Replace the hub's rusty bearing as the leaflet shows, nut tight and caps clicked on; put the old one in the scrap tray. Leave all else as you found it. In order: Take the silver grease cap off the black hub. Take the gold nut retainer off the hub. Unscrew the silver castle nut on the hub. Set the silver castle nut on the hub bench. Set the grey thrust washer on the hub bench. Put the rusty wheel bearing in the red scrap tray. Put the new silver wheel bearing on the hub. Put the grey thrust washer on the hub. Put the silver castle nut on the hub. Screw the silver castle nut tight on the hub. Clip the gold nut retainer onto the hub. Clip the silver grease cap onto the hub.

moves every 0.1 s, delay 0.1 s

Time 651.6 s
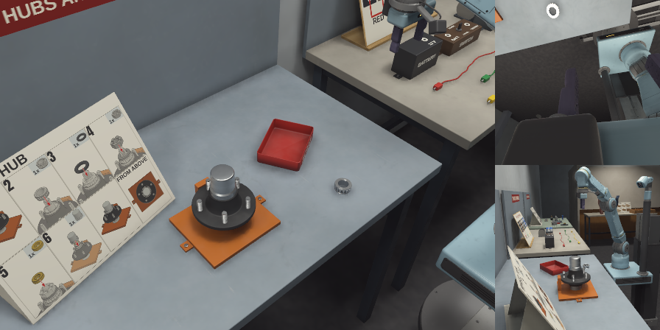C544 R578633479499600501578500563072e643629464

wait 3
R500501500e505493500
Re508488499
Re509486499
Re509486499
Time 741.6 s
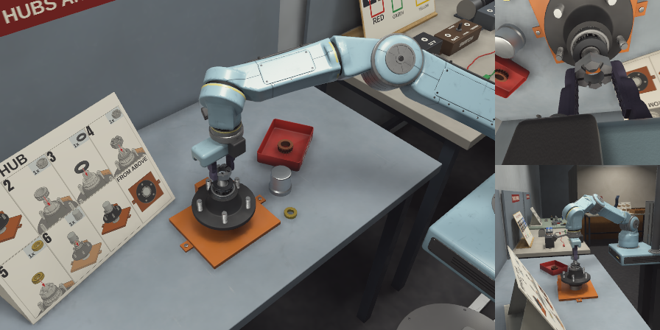C544 R488683439500600500424500434035e568626452

R500509501
R501505500500503501500
R501502498500516501500
R503502496500531500500
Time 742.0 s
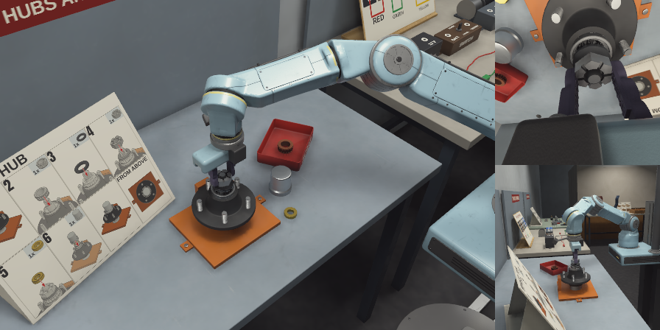C544 R488687439500600500423500436035e567627453

R503502494500543500500e502489490
R502503493500549500500e502484478
R501503492501551499500e501487474
R500502492501552499500e499492479
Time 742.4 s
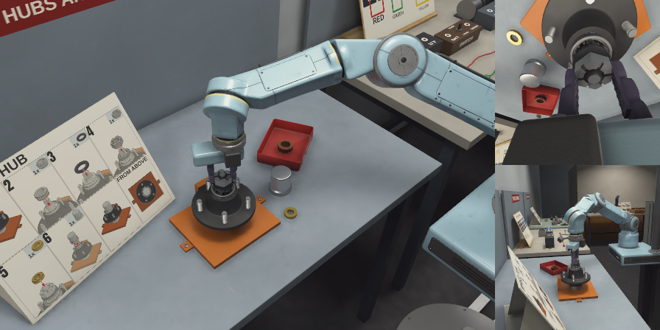C544 R489687437500600500401499487035e568622449

R498502493501552499500e498498484
R497503493501552499500
R496503494501552499500
R495503495501553499500
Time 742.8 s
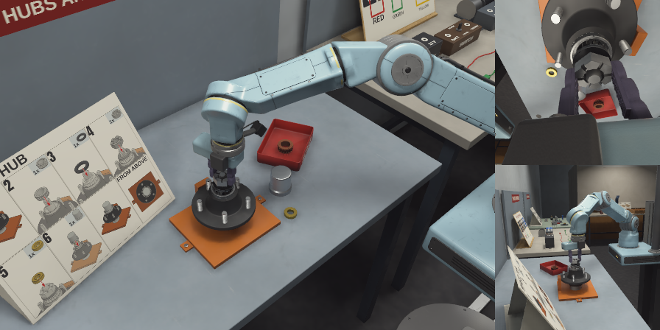C544 R488687434499600500420499561035e568620442

R494503496500554499500
R493503498500555499500
R493503499500555498500
R493503501500554498500
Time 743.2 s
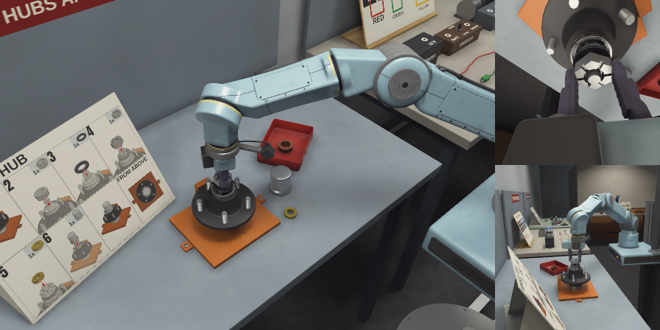C544 R485687432499600500488500599035e566623436

R493503502500554499500
R494503504500554499500
R495503505500554499500
R496503506500555499500
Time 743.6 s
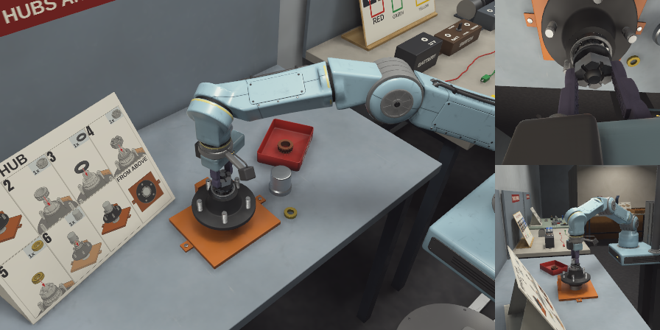C544 R482687433499600500563500578035e563628432

R497503507500555499500
R499503507500555499500
R500503507500553499500
R502503507500552499500
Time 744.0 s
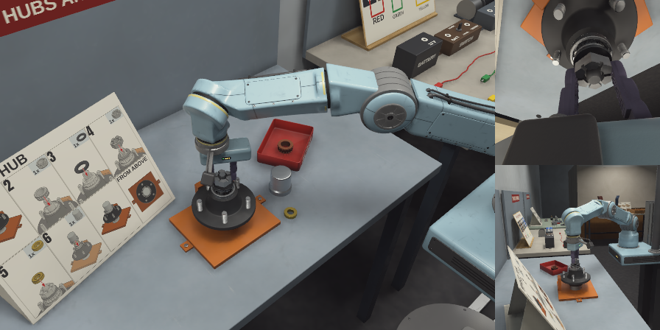C544 R480687436499600501600501507035e562632431

R503503507499552499500
R504503506499551499500
R505503505500552499500
R506503504500552499500
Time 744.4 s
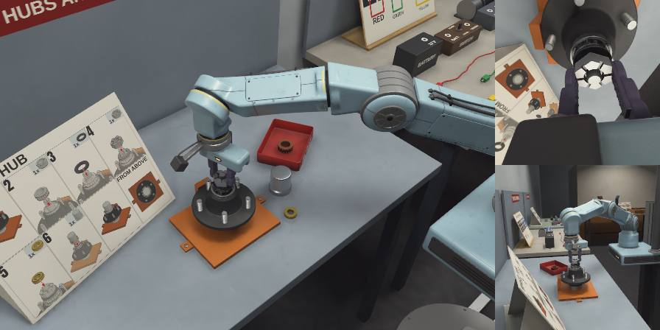C544 R481687439499600500577501436035e562631431

R507503503500550499500e504489498
R506503501500544499500
R505503500500532499515
R502503500500517499500
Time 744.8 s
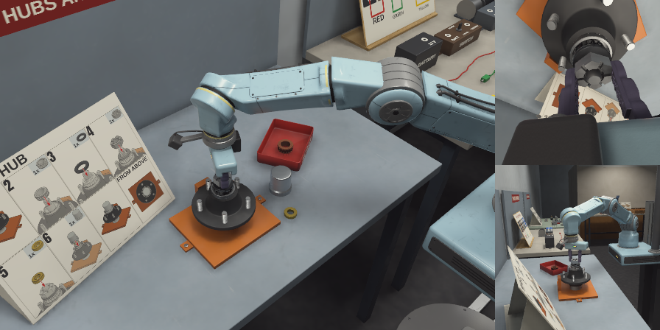C544 R484687441499600500516500401035e564626430

hold
hold
R499500500500492500500
R496500503499477500500
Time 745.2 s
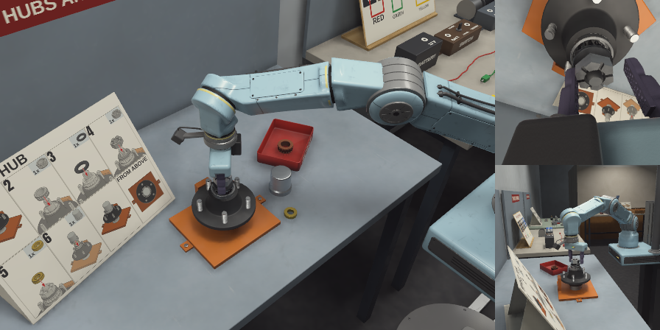C544 R484688441500600500501500400050e564626429

R492500504499463500500
R491500501500455500500
R491500495500453501500
R492500493499452500500
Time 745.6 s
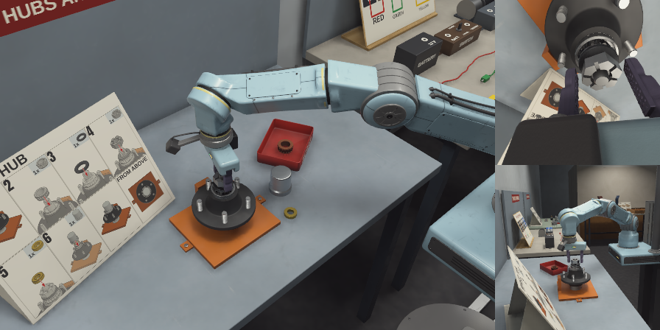C544 R482688442500600500548500412050e562631432

R494500493500451500500
R495501491500450500500
R497499489500449500500
R499501489500449500500
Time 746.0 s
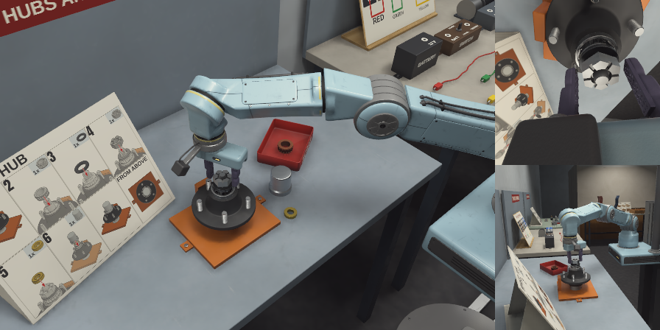C544 R479687438500600500595500468050e560638432

R501500489499448500500
R504499489499446500500
R505500490500445500500
R508499491500445501500
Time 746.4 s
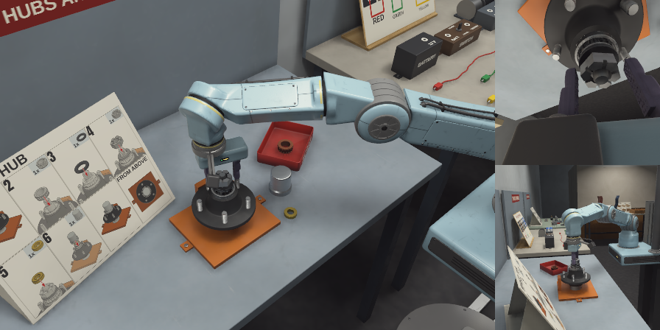C544 R479688434500600500590500544050e561637431

R510499492500444500500
R511499495500444500500
R511500497500445500500
R512499500499444500500
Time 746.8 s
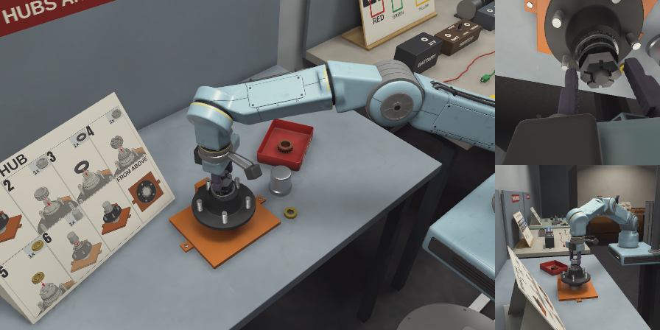C544 R483688430500600500527500596050e564627432

R512499503499444500500
R511499504500446500500
R510500506500446501500
R507500508499447501500e506493519
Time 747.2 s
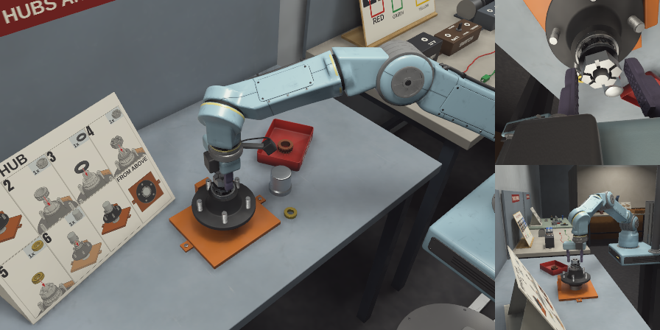C544 R488687431500600500447500585050e567620437

R506500510500449500500e504498519
R504500510500450500500e503500516
R502499510499450500500
R500500511499451500500
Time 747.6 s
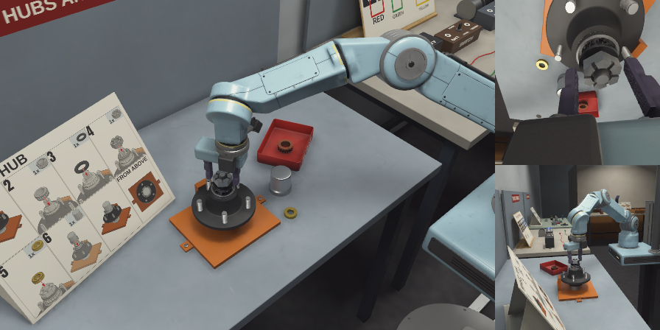C544 R491687435500600500403500522050e569618444

R495500508500455500500
R492500504500461500500
R493500502500475500500
R497500501500490500500
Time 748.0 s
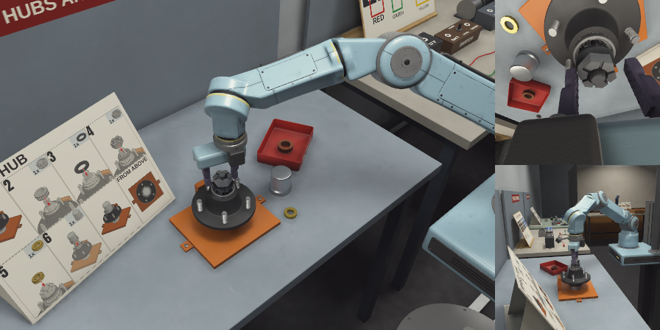C544 R489687438500600500410500457050e568621447

hold
hold
R499500499500501501460
R499500499500501501460
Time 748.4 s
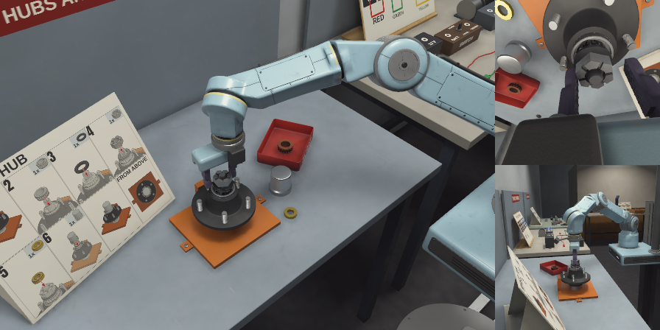C544 R489687439500600500414500449050e568622447

R499500499499501500460
R499500499499501500460
R500500500500500500490
R500500500500500500490
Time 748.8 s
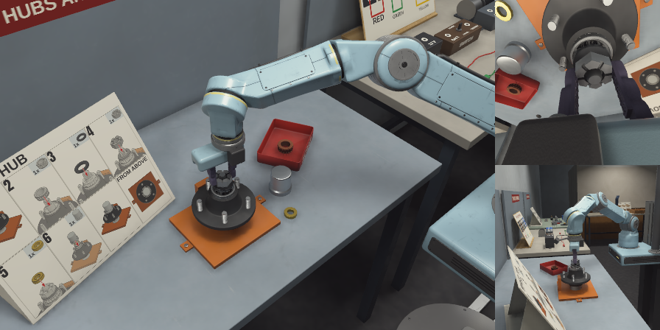C544 R488687438500600500414500449035e568622447

R500500499500502500490
R501501497500516500500
R502501495500531500500
R502501494501541500500
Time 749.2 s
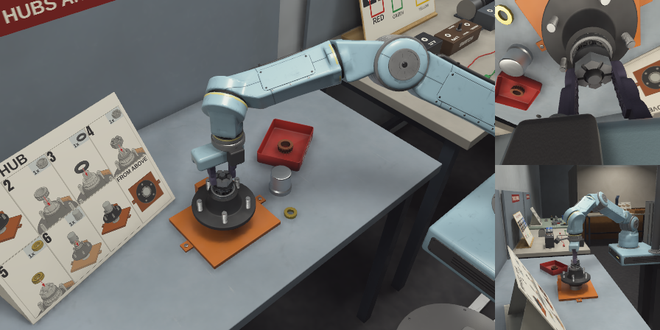C544 R489687438500600500409500458035e568622447

R501501493501546500500
R500501493500549499500
R498501493500550499500
R497501493501551499500
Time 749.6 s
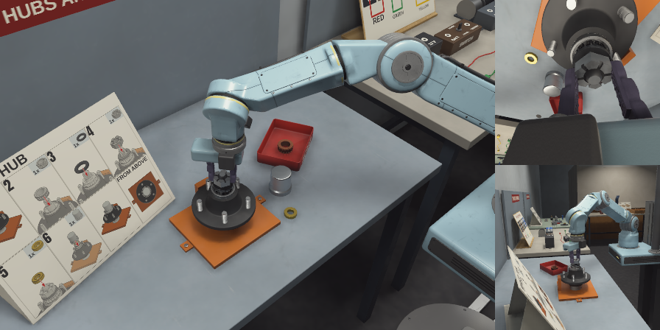C544 R489687435499600500403499523035e568620443

R496501494501552499500
R495501495500553499500
R494501496500553499500
R493501497500554499500
